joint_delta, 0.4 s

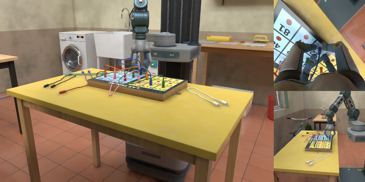R joints 82 -109 24 122 0 33 -57, 377 -15 69, 0 0 -100, 11 99 0, 31, tips 0 -25 157, 24 0 157, 0 25 157, -24 0 157. Torso joints 573. Base. Camera 1515 556 349, -84 -44 -31, -46 89 -1

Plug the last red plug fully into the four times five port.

R492507420496500584501501t500500500i501500501m500500499r499500501 B500500500
